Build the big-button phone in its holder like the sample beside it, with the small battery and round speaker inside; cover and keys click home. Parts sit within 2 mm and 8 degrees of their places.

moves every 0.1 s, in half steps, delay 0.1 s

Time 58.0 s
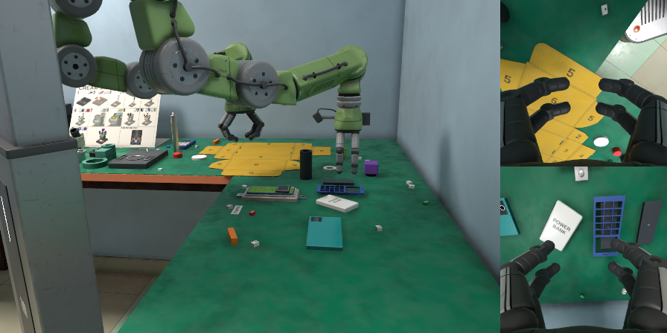C516 R565576517500600499522501598073t518455647i518544647m482544647r482456647e503518471 L492569578500600500408500462034t518525630i518475631m482475630r482525631e428518535

R492518546t500501500r500497500 L410466584500468500500
R496508523e504496514 L407466578500468500500e475492526
Rt500502500 L405468574502468501500e477494527
Ri500502500m500502500e501504498 L402468572502468501500e475486526
R500498497i500501500m500501500 L398468568500470503500e474480525
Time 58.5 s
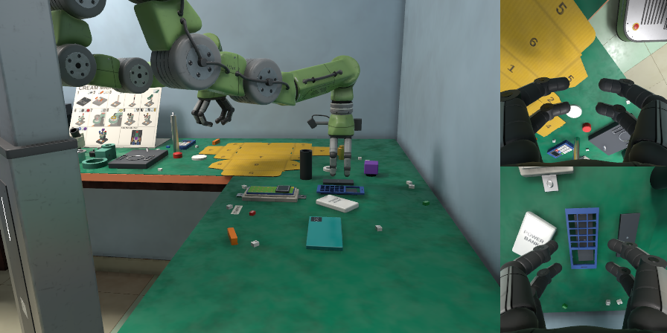C516 R563581528500600499521501598067t518458647i518541647m482541647r482458647e505517478 L468561600501600500423501436034t518525630i518475631m482475630r482525631e420515541

L393468564499470502500e474482528
L396468561500470500500
L405472550502472501500
R498498499 L417474539502478501500
L434480528502484501500
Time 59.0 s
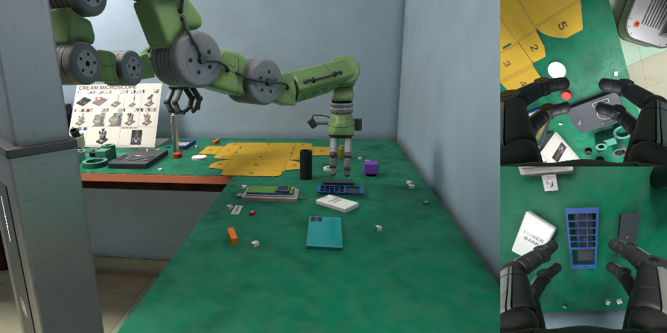C516 R563581528500600500521500598068t518458647i518542647m482542647r482458646e505517477 L441553617501600500443500418034t518525630i518475631m482475630r482525631e412510548

L455486519502488501500
L477492509
hold
L500498497
L500498497500498500500
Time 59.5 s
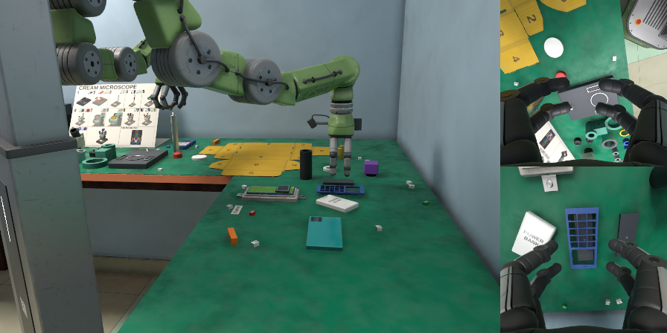C516 R563581528500600500521500598068t518458647i518542647m482542647r482458646e505517478 L431550622500600500451500413034t518525630i518475631m482475630r482525631e409508550

L500498497
L500498497500500500500
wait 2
R500500497 L500498497
R501500496 L501498496
hold
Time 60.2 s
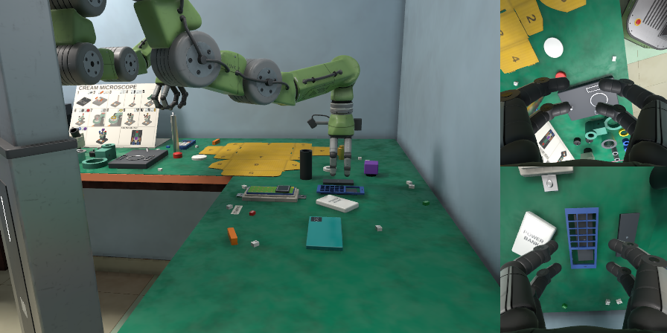C516 R563581528500600500521500598068t518458647i518542647m482542647r482458646e505517478 L431550621500600500451500413034t518525630i518475631m482475630r482525631e409507550

hold
hold
R497528497502498501500
R497556497
R497562497
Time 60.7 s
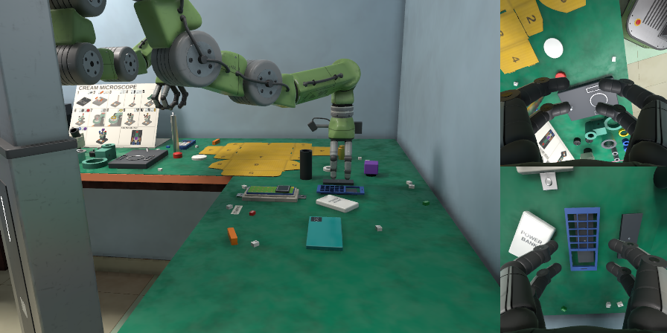C516 R563585528499600500520500598068t518458647i518542647m482542647r482458646e505518477 L431550621500600500451500413034t518525630i518475631m482475630r482525631e409507550

R498548499501500498500
R498534499
R498524496
R500512497
hold
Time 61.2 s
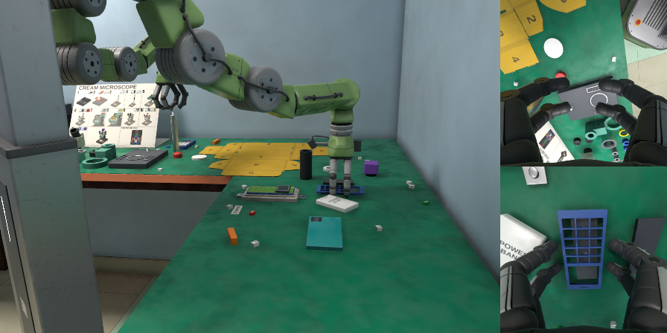C516 R563596528500600500520500598068t518458647i518542647m482542647r482458646e505521478 L431550621500600500451500413034t518525630i518475631m482475630r482525631e409507550

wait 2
Rt500506500i500494500m500494500r500506500
Rt500511500i500489500m500489500r500511500
Rt500503500i500495500m500495500r500505500
Rt500506499i500490499m500490499r500510499
R498498499t500509498i500486497m500486497r500514497
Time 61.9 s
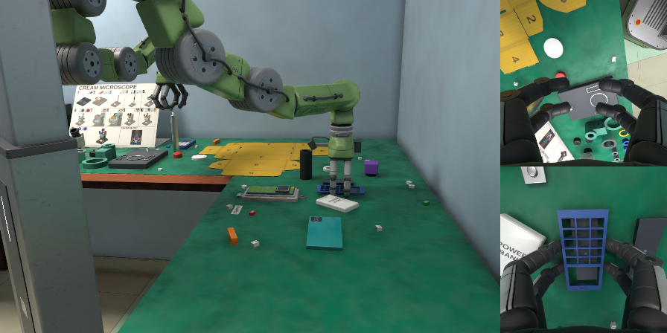C516 R563596528500600500520500598056t518464647i518536647m482536647r482464647e505521478 L431550621500600500451500413034t518525630i518475631m482475630r482525631e409507550

Rt500510498
R498494499
R500486497r500513498
R494470498
R483452496
R457444495
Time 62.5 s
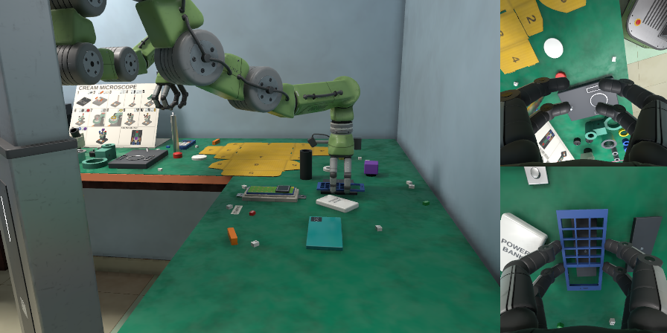C516 R563593528500600501520499598053t518465646i518534646m482534646r482465646e505521477 L431550621500600500451500413034t518525630i518475631m482475630r482525631e409507550

R427446493500498500500
R400458491
R387474490499498502500
R384492491
R386504492499498502500
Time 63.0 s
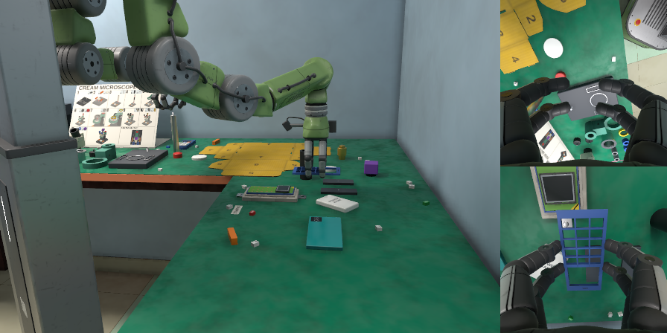C516 R543581526501600501519499598053t518465646i518534646m482534646r482465646e490525470 L431550621500600500451500413034t518525630i518475631m482475630r482525631e409507550

R393514493499498502500
R406522493
R427526493500498503500
R450528494
R473522495
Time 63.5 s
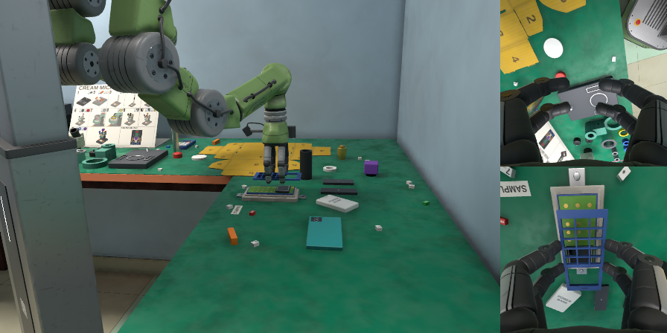C516 R518585525501600500518499598053t518465646i518534646m482534646r482465646e476531460 L431550621500600500451500413034t518525630i518475631m482475630r482525631e409507550

R491512498
hold
hold
hold
R498508496500498500500
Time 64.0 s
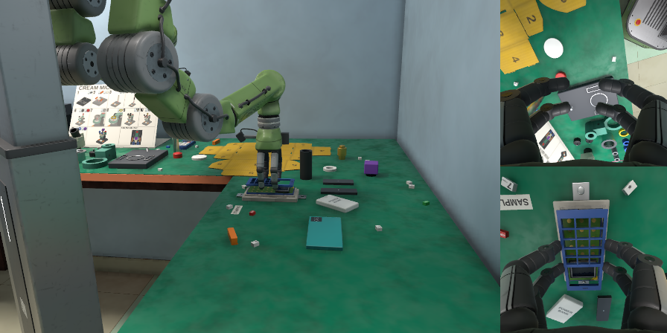C516 R515588525500600500517500599053t518465646i518534646m482534646r482465646e474532459 L431550621500600500451500413034t518525630i518475631m482475630r482525631e409507550

R500516494
R501516496
R501512498
R500508497
R500506497
